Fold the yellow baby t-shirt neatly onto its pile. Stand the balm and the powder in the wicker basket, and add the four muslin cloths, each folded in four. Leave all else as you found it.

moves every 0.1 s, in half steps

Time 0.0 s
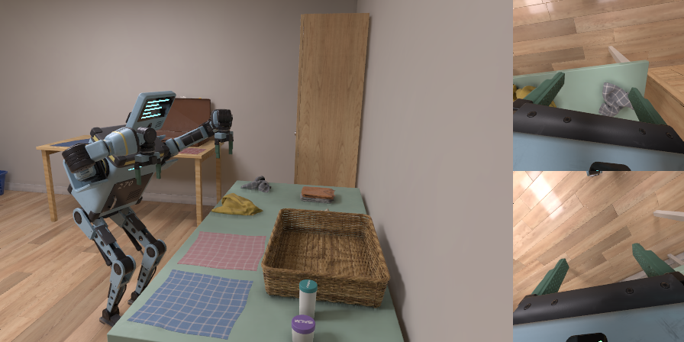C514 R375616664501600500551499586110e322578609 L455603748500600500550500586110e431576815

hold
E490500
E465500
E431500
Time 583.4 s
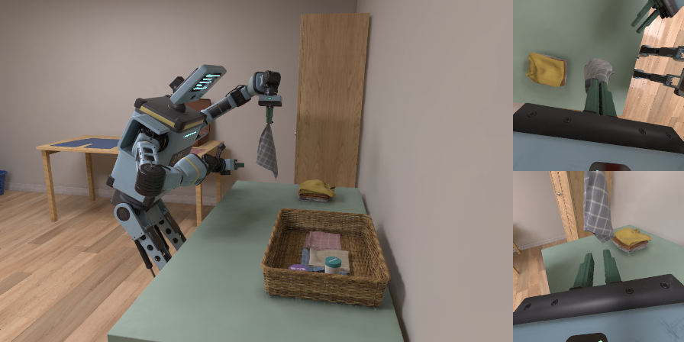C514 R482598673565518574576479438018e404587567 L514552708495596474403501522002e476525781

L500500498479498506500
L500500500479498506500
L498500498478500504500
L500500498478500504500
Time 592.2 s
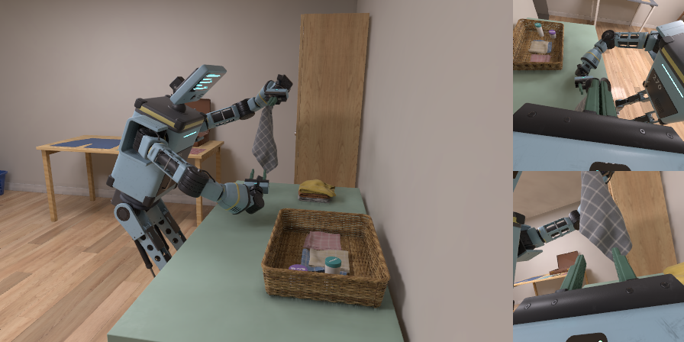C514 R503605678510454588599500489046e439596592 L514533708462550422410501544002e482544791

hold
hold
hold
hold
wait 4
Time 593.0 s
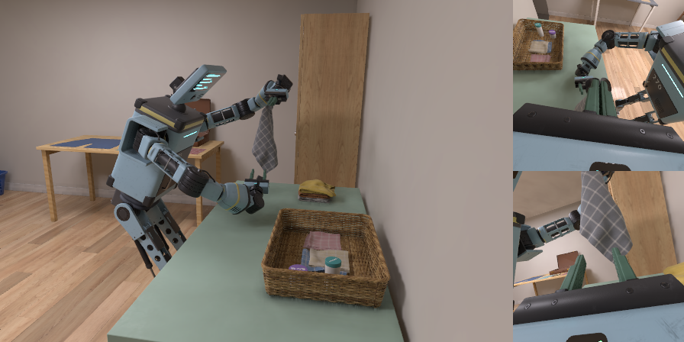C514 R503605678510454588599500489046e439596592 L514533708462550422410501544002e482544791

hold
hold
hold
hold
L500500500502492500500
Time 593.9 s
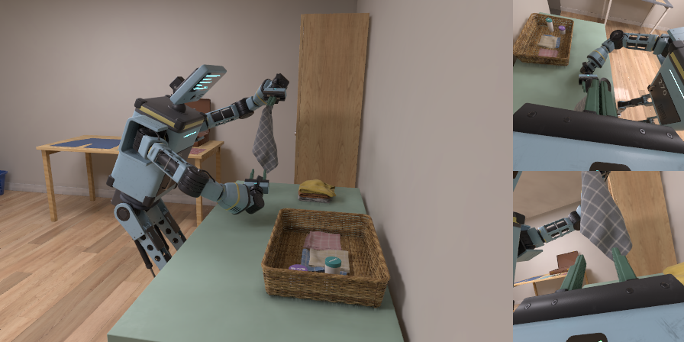C514 R503605678510454588599500489046e439596592 L514533708472553420406500533002e480543795

L502502498506480499500
L500500500506480499500
L500498500506480499500
L500500500506482499500
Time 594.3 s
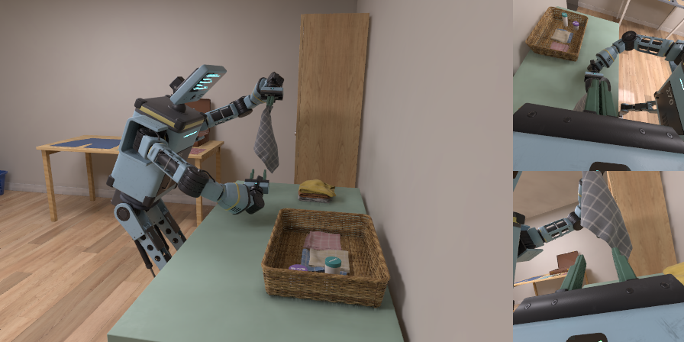C514 R503605678510454588599500489046e439596592 L514533707485557419402499518002e478542800

L500500500506482501500
L502500500506480499500
L500500502506480499500
L500500502506480499500
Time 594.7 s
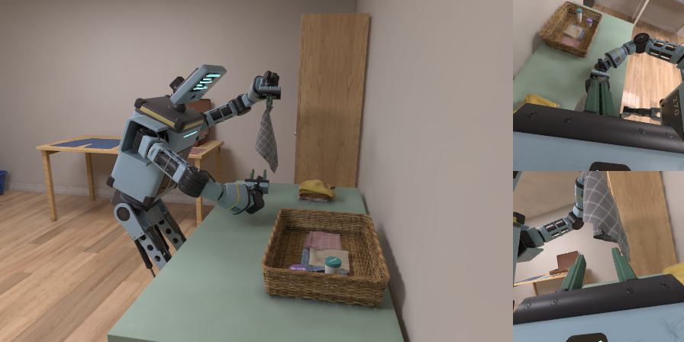C514 R503605678510454588599500489046e439596592 L514533707496561421400499504002e476539803

L500500500506482499500
L500500500506482499500
L500500502504482499500e486480511
L500500502502488500500
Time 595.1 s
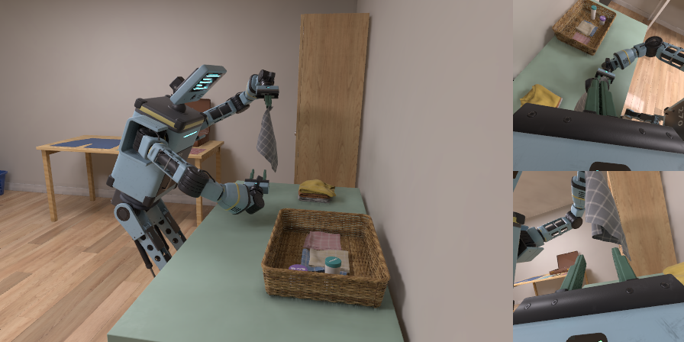C514 R503605678510454588599500489046e439596592 L514533707507564423400500490002e473536805

hold
hold
hold
hold
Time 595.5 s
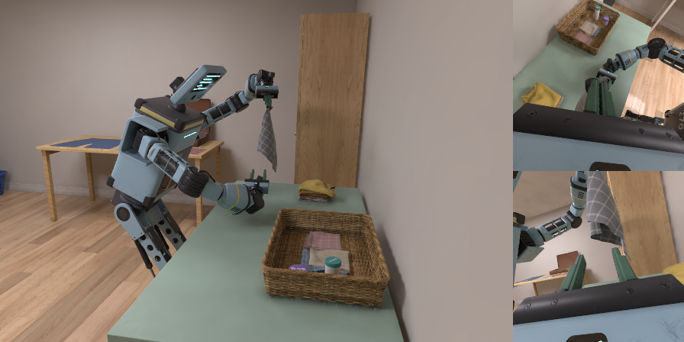C514 R503605678510454588599500489046e439596592 L514533708509564424401500488002e473535805

hold
hold
hold
hold
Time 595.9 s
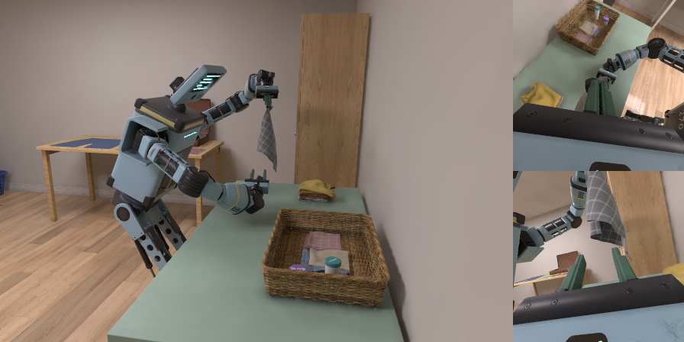C514 R503605678510454588599500489046e439596592 L514533708509564424401500488002e473535805

hold
hold
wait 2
R498488529501494506500
R495474558500490512503
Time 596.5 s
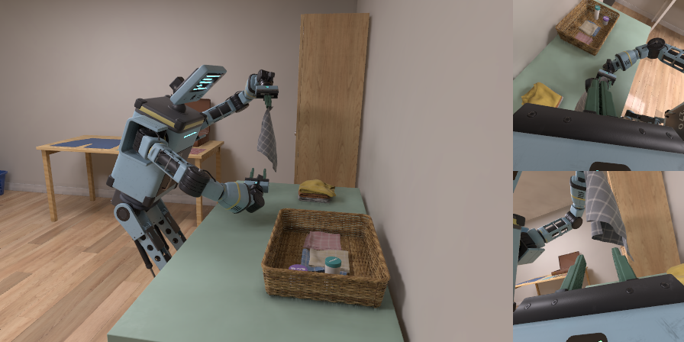C514 R502603682509454588600503492046e439596593 L514533707509564424401500488002e473535805

R496466570501490514500
R495470566501490514500
R497472558501488514500
R498472553501488514500
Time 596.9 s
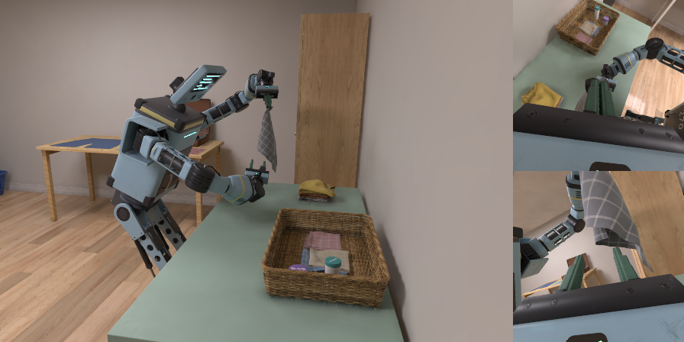C514 R502597695506455589599514500049e444593598 L514533708509564424401500488002e473535805

R500472549501490514500
R503474544501490514500
R503476538
R507478533
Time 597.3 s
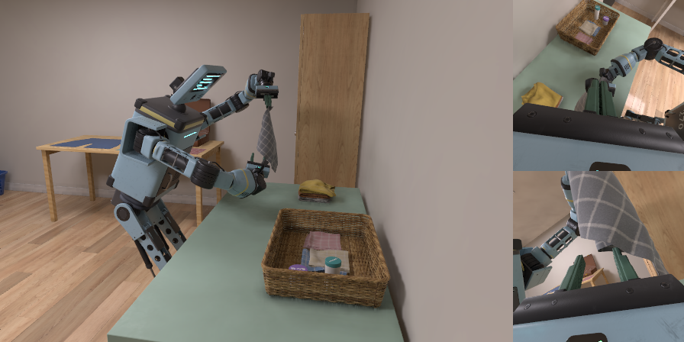C514 R502591705504455589598521506049e448591602 L514533708509564424401500488002e473535805

R506476531
R508478529
R505480527
R505482525
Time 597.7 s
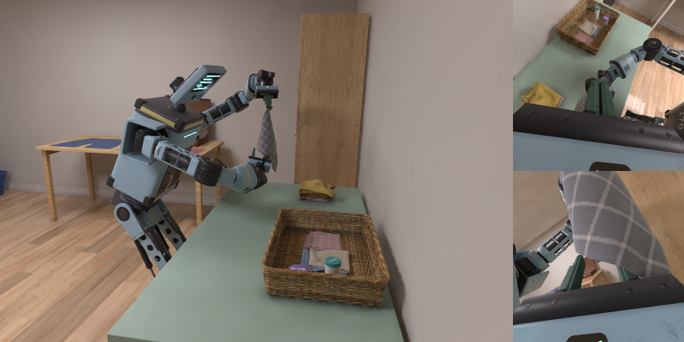C514 R504587711505455589598521506049e451589606 L514533708509564424401500488002e473535805

R505482524
R504482520
R505482515
R503484514
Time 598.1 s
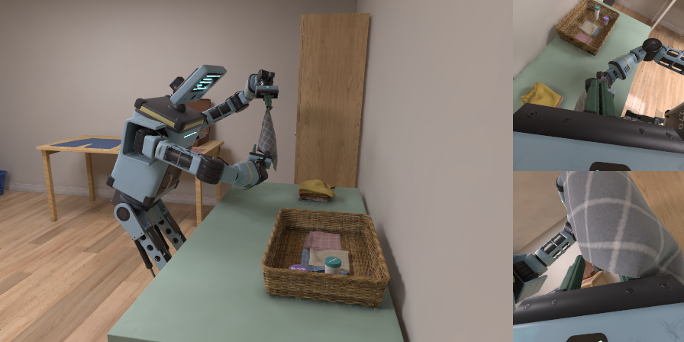C514 R505583715505454589598521506049e453588609 L514533708509564424401500488002e473535805

hold
R500498502
hold
hold
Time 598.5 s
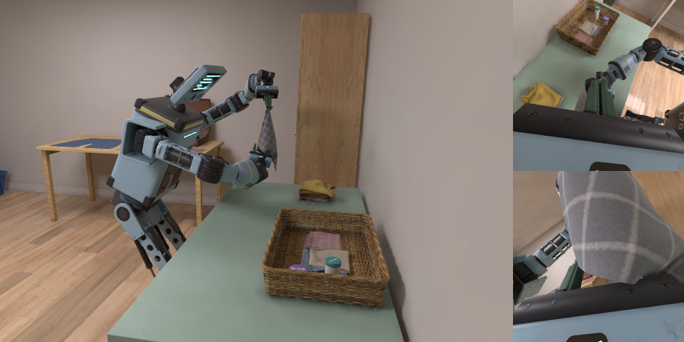C514 R505582716505454589598521506049e453588609 L514533708509564424401500488002e473535805

hold
hold
hold
hold
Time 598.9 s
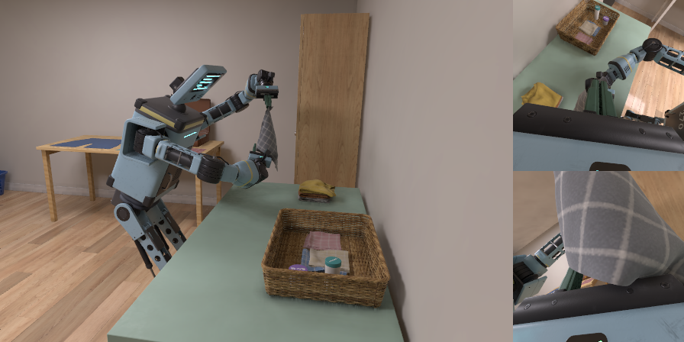C514 R505582716505454589598521506049e453588609 L514533708509564424401500488002e473535805

hold
hold
hold
hold
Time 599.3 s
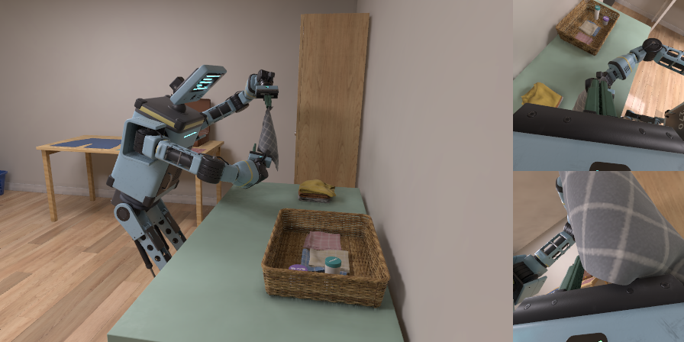C514 R505582716505454589598521506049e453588609 L514533708509564424401500488002e473535805

hold
hold
hold
hold
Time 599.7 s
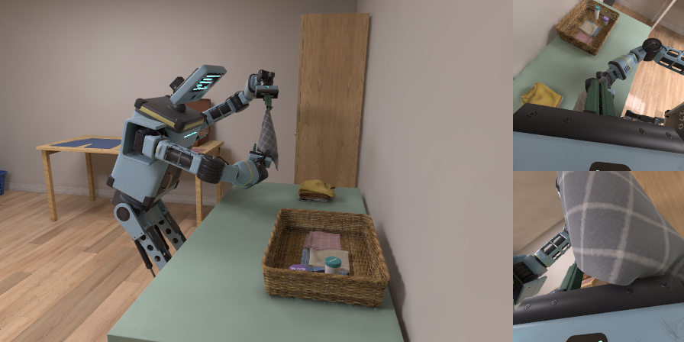C514 R505582716505454589598521506049e453588609 L514533708509564424401500488002e473535805

hold
hold
hold
hold
hold
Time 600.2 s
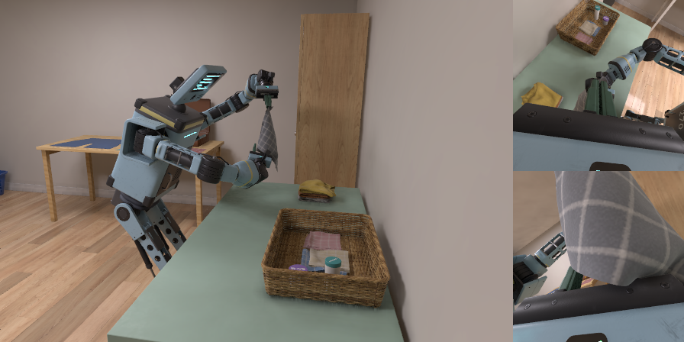C514 R505582716505454589598521506049e453588609 L514533708509564424401500488002e473535805

hold
hold
hold
hold
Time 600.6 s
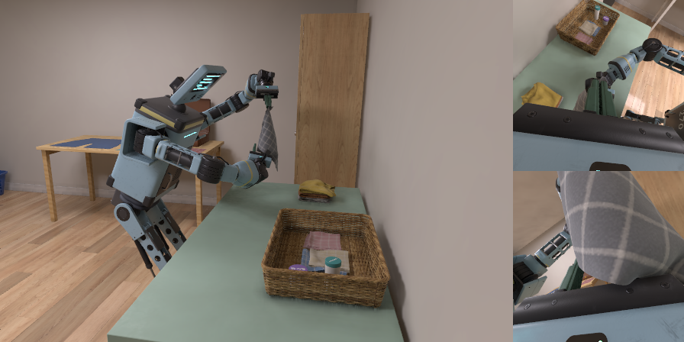C514 R505582716505454589598521506049e453588609 L514533708509564424401500488002e473535805

hold
hold
hold
hold
hold
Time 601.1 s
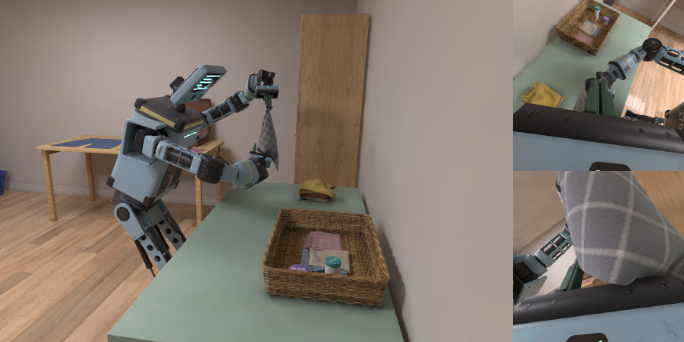C514 R505582716505454589598521506049e453588609 L514533708509564424401500488002e473535805

hold
hold
hold
hold
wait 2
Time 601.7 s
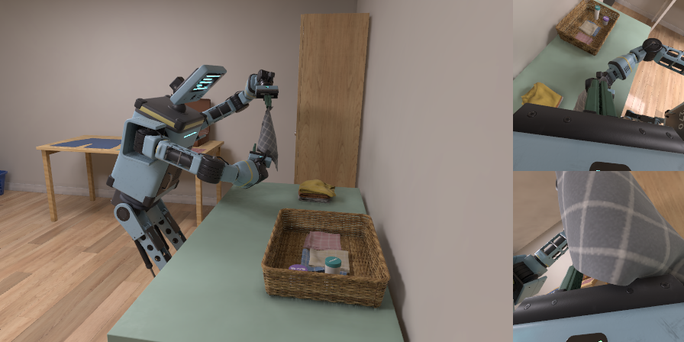C514 R505582716505454589598521506049e453588609 L514533708509564424401500488002e473535805

hold
R496500499500500502500
R491500498
R491500496
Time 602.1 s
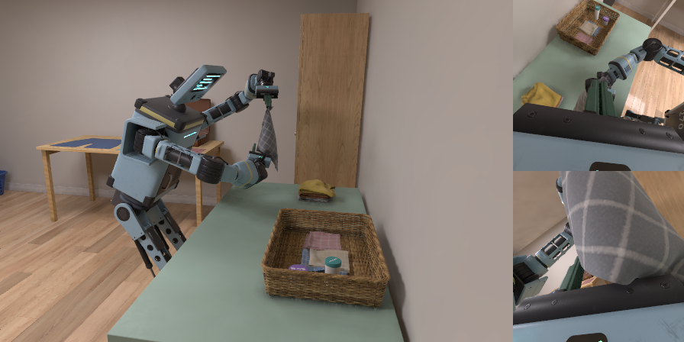C514 R504582715505454589597522506049e453588609 L514533708509564424401500488002e473535805

R491500494
R489500494
R491500494500500500497
R490502492500500500497
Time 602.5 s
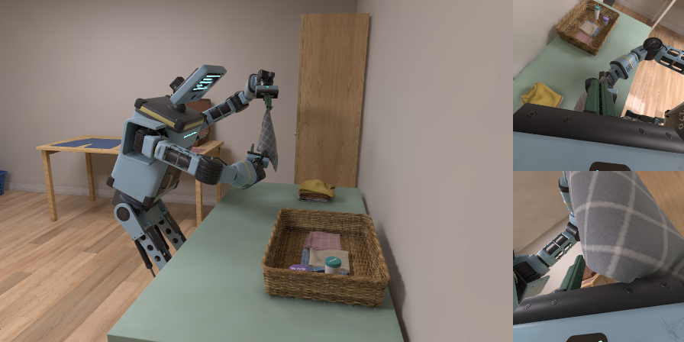C514 R502582714505454589597522506047e452588606 L514533708509564424401500488002e473535805

R488502492
R490502492
R490500492
R493502493
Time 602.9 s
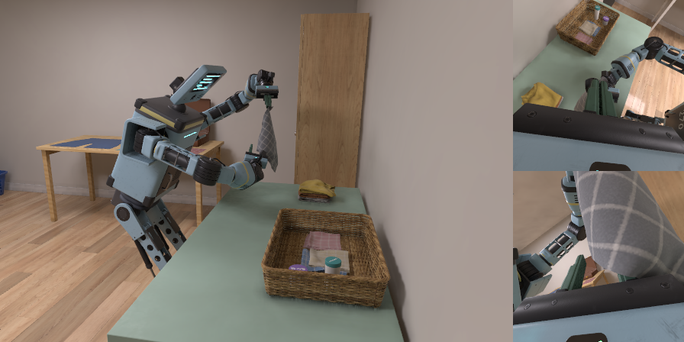C514 R499583712505454589597522506046e450588604 L514533708509564424401500488002e473535805

hold
R500500500
hold
hold
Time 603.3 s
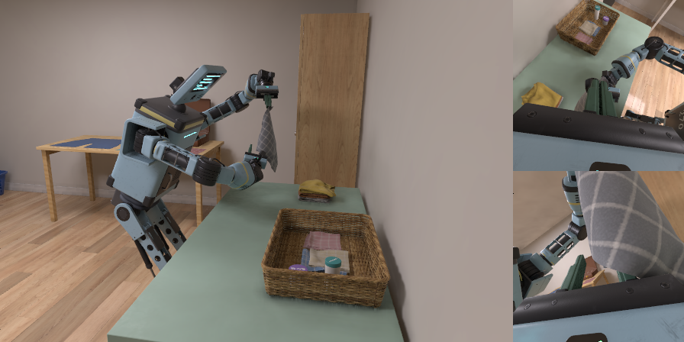C514 R499583712505454589597522506046e450588604 L514533708509564424401500488002e473535805

hold
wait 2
R500500500500500500493
R502500502
R504502501500500500493
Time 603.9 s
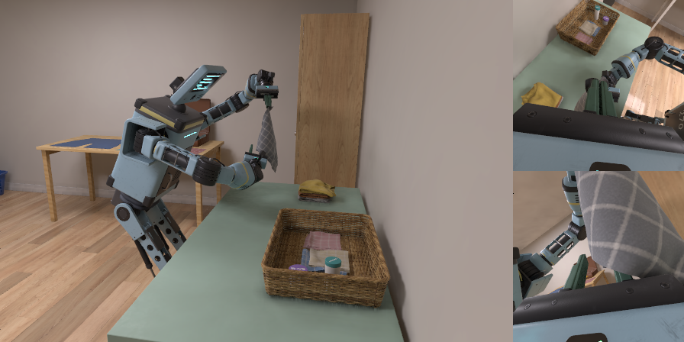C514 R499583712505454589597522506039e450588604 L514533708509564424401500488002e473535805

R506502501
R506502501500500500494
R504502501
R504502501500500500493
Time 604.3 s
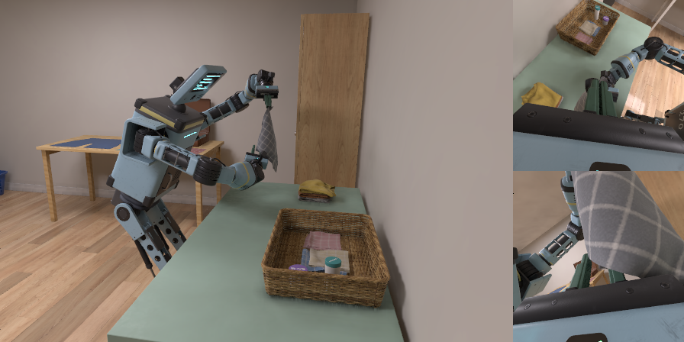C514 R500583712505454589597522506026e451588605 L514533708509564424401500488002e473535805

R504502501
R504502501498500500494
R506502501
R506502499500500500493
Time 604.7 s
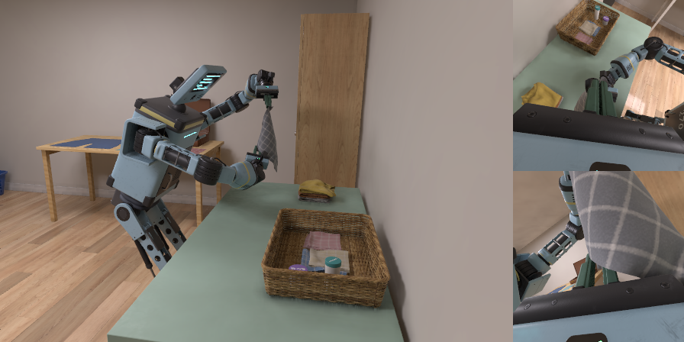C514 R502583713505455589597522505013e451588605 L514533708509564424401500488002e473535805

R504502501500500500493
R504502501500500500495
R504502501
R504502501
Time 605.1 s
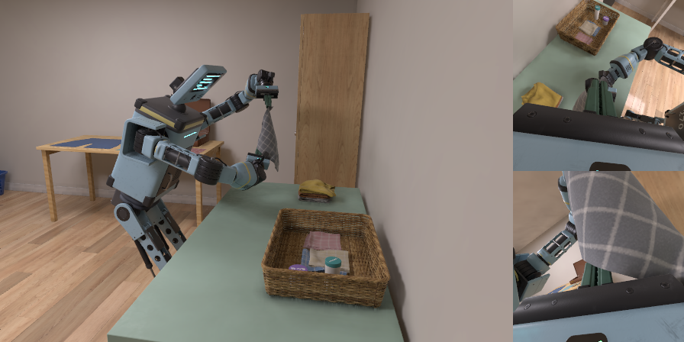C514 R502584713505455589597522506002e452588606 L514533708509564424401500488002e473535805

hold
R502500500
hold
hold
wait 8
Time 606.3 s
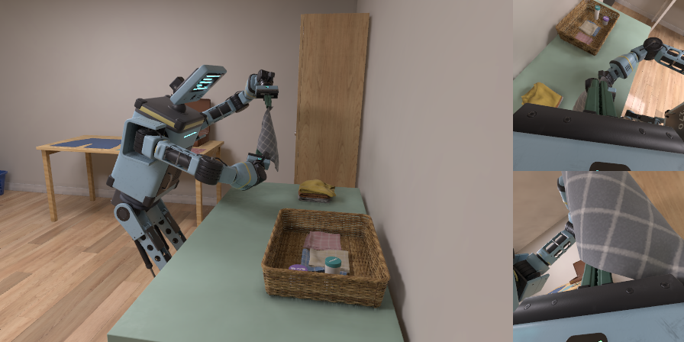C514 R503584713505455589597522506002e452588606 L514533708509564424401500488002e473535805

R489502498494508499500 L500502500504498501500
R479502496485518499500 L500504500509496502500
R474502491482522500500 L498506500511496502500
R475502489482520500500 L500508500510496500500
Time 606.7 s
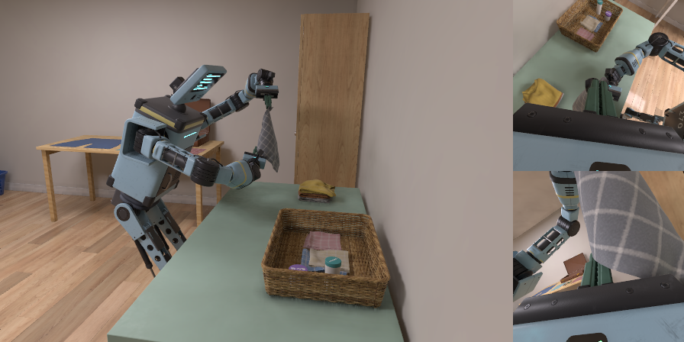C514 R499584712514463592597522493002e448588600 L514534708510568427401499486002e472534804

R479502486482520502500 L500508502510496500500
R481502485482520502500 L500508502511496502500
R480500484482520500500 L500510502511496502500
R482498481482520500500 L500512502510496500500
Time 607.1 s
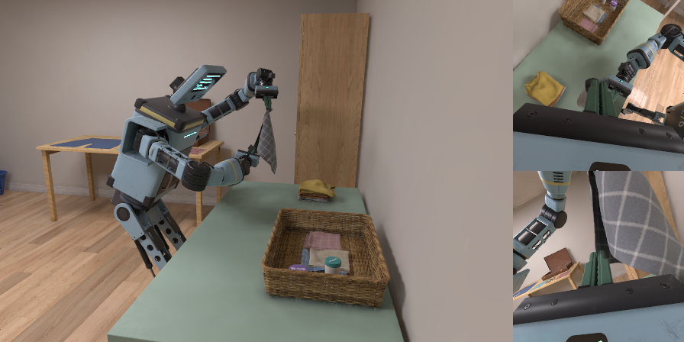C514 R495585709529475593595520476002e440590591 L514536708511573433401500484002e472532802

R486498480484520499500 L500512502508496500500
R488498480484520499500 L500512502509496502500
R491498477482520500500 L500512502511496502500
R495498475482520500500 L500512500511496502500
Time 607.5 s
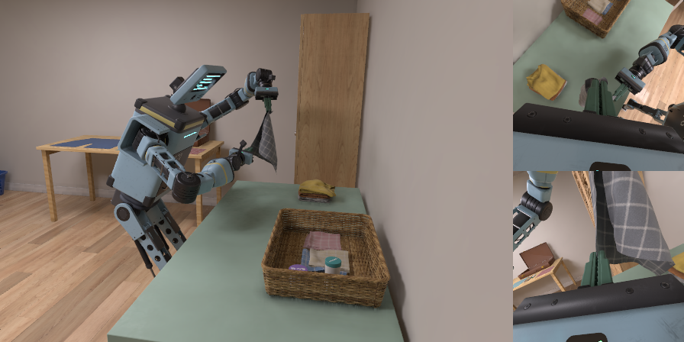C514 R493584704542487590590516460002e431602588 L514538708512578438402500481002e472530801

R496500470480516504500 L500512500511496502500
R497500466478512511500 L500514502511496502500
R498498462476510513500 L500516502511496502500
R498496460478510511500e493450467 L500520502513496504500
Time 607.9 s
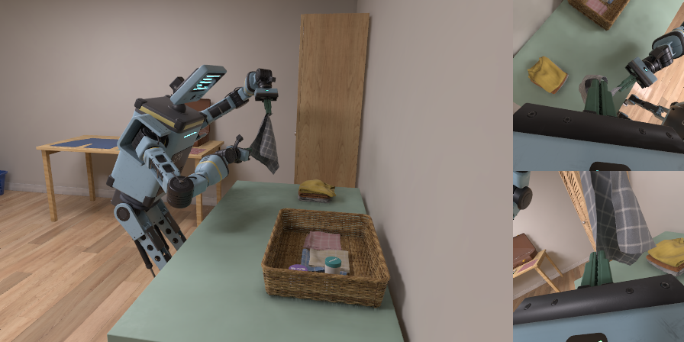C514 R492584697551504586585513449002e426603585 L514541709512582445402500478002e473529799

R499496455478508511500e491442465 L500522502513496504500
R498494451476508513500e489442465 L500522502513496502500
R498494451476510513500e490444469 L501524504513496502500
R499494453476510511500 L500522502513496504500
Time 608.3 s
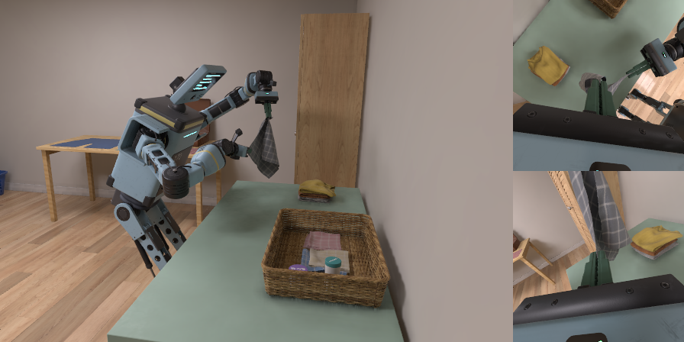C514 R492583687556523580580511441002e424591578 L514546709512588453403500475002e473528796

R501492455476508511500 L500522502511496504500
R502492457476508513500 L500524502513496504500e498490490
R502492461476510513500 L500526502513496504500e496486489
R503492465478508511500 L500522502513496502500e493480487
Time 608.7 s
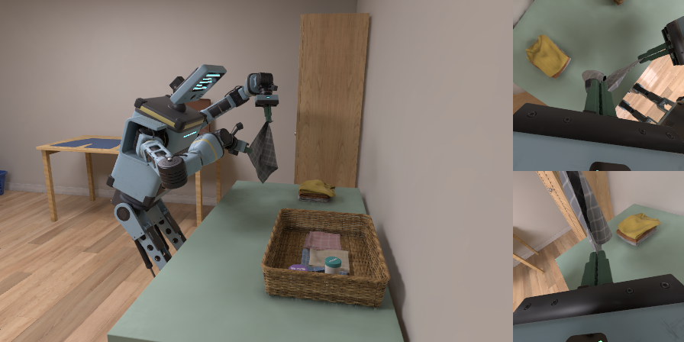C514 R492581678558541571575506434002e423580574 L514551710511592462404500472002e473526794

R504494471478498511500 L500524502511496502500e496486489
R505490475480488510500 L500520502509498502500e498488488
R506490476480482510500 L501524504511498504500e500494488
R507490476479482508500 L500522502511498504500e499492486
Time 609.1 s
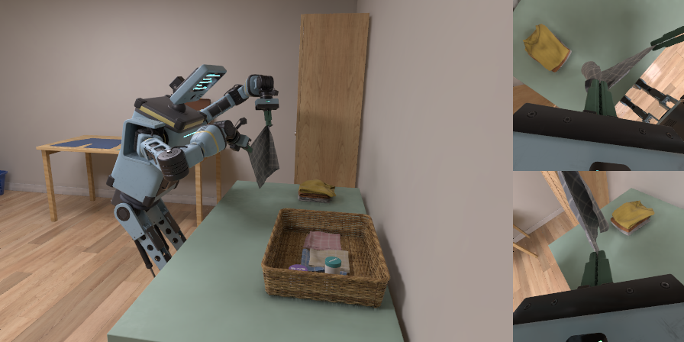C514 R493579672550556566579502439002e425573574 L514556710510595469405500470002e472523791

R510490478479482508500 L500524500511500504500e501496485
R512488477481482508500 L500524502511500502500e501494485
R514488477482482510500 L500524502511498502500e499494486
R514488477480482510500 L500524502511498502500e499492486
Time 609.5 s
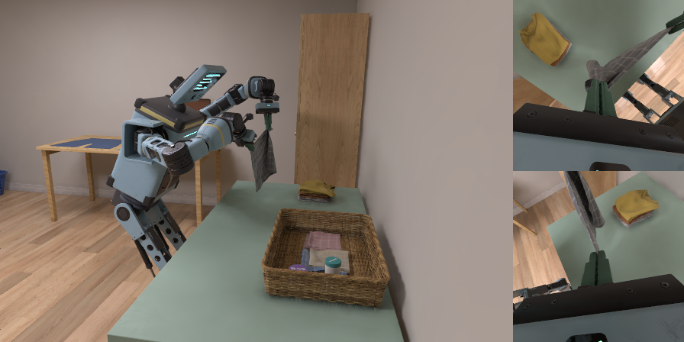C514 R495577667537568563587499450002e429569576 L514561710508597477405500470002e473522788

R516488478479482508500 L500526502511498504500e501494484
R518486480479482508500 L500524502511498504500e501496484
R521490482480482510500 L502526502511498504500e502498481
R523486481479482508500 L502524502511500502500e501496484
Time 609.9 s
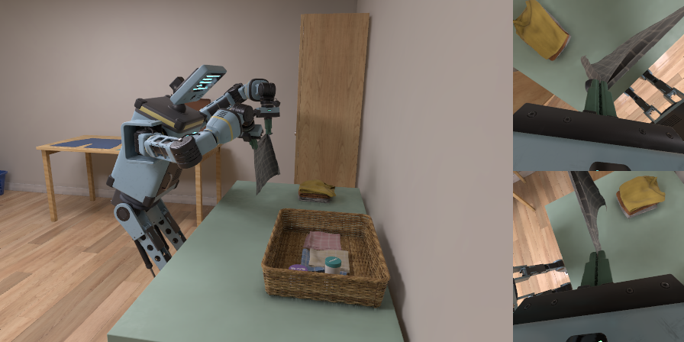C514 R499574663524579557593499463002e436563582 L514567710505599484405500468002e473521784

R523486483479482508500 L500526502511500502500e501496484
R521488484481484508500 L499526504511498502500e501498485
R514490489489490504500 L501516504e500498492
L501504504504500501500
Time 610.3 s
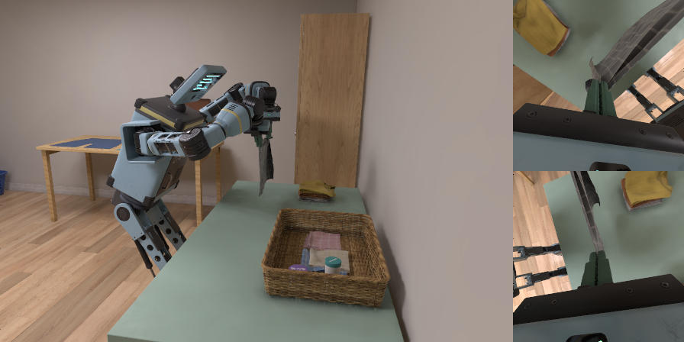C514 R503572661513586549597500474002e442558589 L515571710504599490405500467002e473521781

hold
R501502496498502500500
hold
R501500496
